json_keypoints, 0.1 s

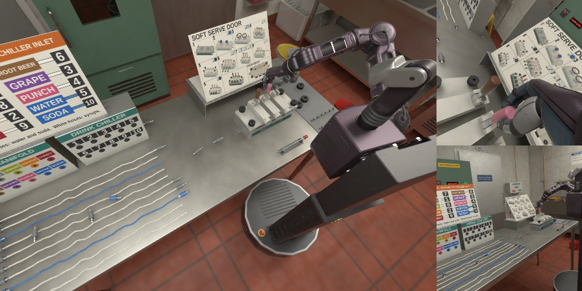R 435 112 1023, 1 -1 -100, 69 72 0, 16, tips 13 24 105, 21 52 105, 6 53 106, -8 36 47, -18 35 43. Base. Camera -189 572 1703, 48 -18 -86, -29 -96 4
{"arm": {"points": [434.2, 113.2, 1143.3, 422.7, 98.8, 1023.3, 447.8, 124.8, 1023.3], "thumb": [13.4, 23.7, 104.8], "index": [21.0, 51.9, 105.3], "middle": [5.6, 53.0, 105.6], "ring": [-8.5, 36.0, 46.6], "little": [-18.4, 34.9, 42.7]}, "base": [0.0, 0.0, 0.000]}

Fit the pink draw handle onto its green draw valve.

{"arm": {"points": [434.2, 113.1, 1143.0, 420.2, 96.0, 1023.1, 450.4, 127.4, 1023.0], "thumb": [13.4, 18.7, 104.8], "index": [21.0, 56.9, 105.3], "middle": [5.6, 58.0, 105.6], "ring": [-8.6, 36.2, 46.3], "little": [-18.2, 34.8, 42.7]}, "base": [-0.1, 0.0, 0.000]}
